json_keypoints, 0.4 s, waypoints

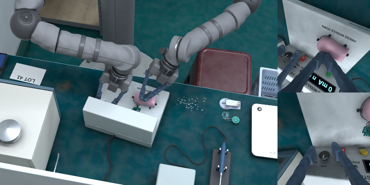R 526 -125 846, 8 -31 -95, 47 85 -24, 41. L 528 17 843, 19 -51 -84, 39 82 -41, 0. Camera 1338 -193 2332, -48 11 -87, 18 98 3
{"right": {"points": [516.3, -87.8, 959.2, 512.1, -151.1, 853.0, 540.5, -99.5, 838.4]}, "left": {"points": [505.3, 77.6, 943.9, 531.4, 24.9, 838.8, 523.6, 8.4, 847.0]}}

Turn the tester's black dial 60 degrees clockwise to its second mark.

{"right": {"points": [516.5, -87.7, 959.2, 517.0, -142.6, 850.6, 536.0, -108.0, 840.8]}, "left": {"points": [505.0, 76.6, 939.6, 530.8, 25.2, 833.8, 523.0, 8.6, 841.8]}}
